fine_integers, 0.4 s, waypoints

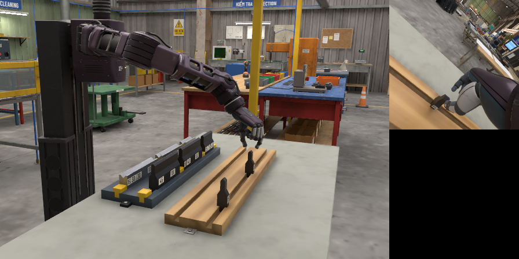R 603 -276 117, 0 0 -100, 96 -28 -1, 13, tips 12 21 104, 12 58 105, 6 37 62, -9 34 55, -18 33 50. Base. Camera 542 -1367 404, -10 97 -22, 99 11 2
60334,-27616,11653,-25125,-18754,15,1343,1230,2133,10402,1244,5792,10515,559,3680,6231,-877,3434,5510,-1768,3323,5008,0,0,0

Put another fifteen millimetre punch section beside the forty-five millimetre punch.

60331,-27808,8643,-25130,-18760,17,765,1230,2533,10402,1244,5225,10518,551,3609,6185,-880,3430,5503,-1735,3327,5027,-18,1,-1
